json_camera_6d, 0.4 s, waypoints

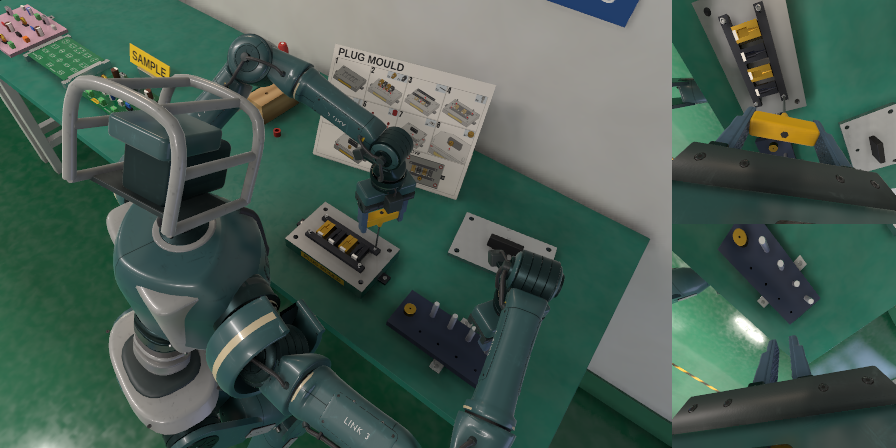R 269 202 816, -3 62 78, 93 -27 24, 16. L 97 -7 1010, -2 62 79, 92 -29 25, 75. Base. Camera 944, 2 -61 -79
{"right": {"position": [0.269, 0.202, 0.816], "rotation": [-0.359, -0.738, 0.571, 0.933, -0.267, 0.241], "gripper": 0.016}, "left": {"position": [0.097, -0.007, 1.010], "rotation": [-0.385, -0.730, 0.564, 0.923, -0.292, 0.252], "gripper": 0.075}, "base": [0.000, 0.000, 0.000]}

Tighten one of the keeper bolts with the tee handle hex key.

{"right": {"position": [0.269, 0.202, 0.816], "rotation": [-0.359, -0.738, 0.571, 0.933, -0.267, 0.242], "gripper": 0.016}, "left": {"position": [0.096, -0.004, 1.014], "rotation": [-0.386, -0.730, 0.564, 0.922, -0.293, 0.252], "gripper": 0.066}, "base": [0.000, 0.000, 0.000]}
